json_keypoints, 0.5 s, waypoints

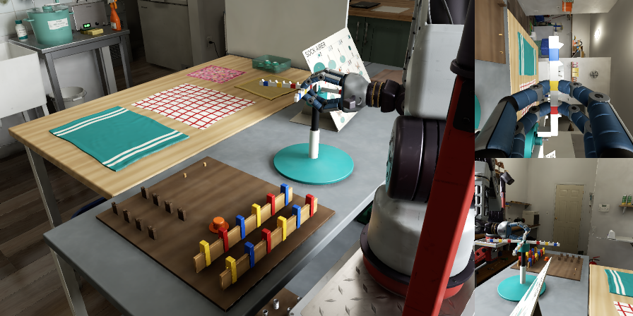R 627 -281 1132, 97 26 -5, 4 2 100, 6, tips 19 -10 146, 18 12 145, -18 11 145, -18 -11 145. Base. Camera 79 568 1499, 60 -63 -49, -74 -67 -4
{"arm": {"points": [511.2, -312.1, 1137.6, 626.5, -281.7, 1119.2, 627.6, -281.2, 1144.8], "thumb": [18.8, -10.1, 145.6], "index": [18.4, 11.5, 145.4], "middle": [-18.4, 10.9, 145.3], "ring": [-18.4, -10.9, 145.2]}, "base": [0.0, 0.0, 0.000]}

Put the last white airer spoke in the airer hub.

{"arm": {"points": [513.2, -315.6, 1126.8, 629.1, -285.2, 1115.2, 629.2, -284.6, 1135.2], "thumb": [18.7, 9.3, 135.2], "index": [18.4, -17.9, 128.4], "middle": [-18.4, -16.6, 129.8], "ring": [-18.4, 17.0, 130.1]}, "base": [0.0, 0.3, 0.000]}
